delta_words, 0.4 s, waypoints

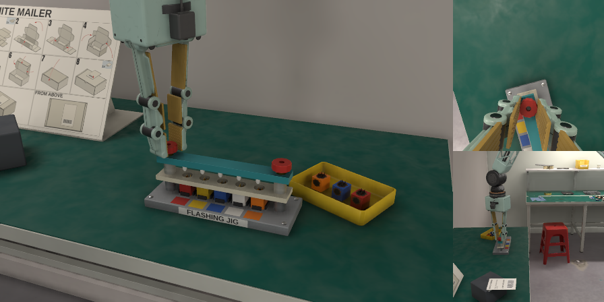R -99 306 712, 0 100 0, 69 0 72, 27. Camera 416, 0 42 91, 100 1 0

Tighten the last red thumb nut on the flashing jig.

R right 0 cw 8 close 11
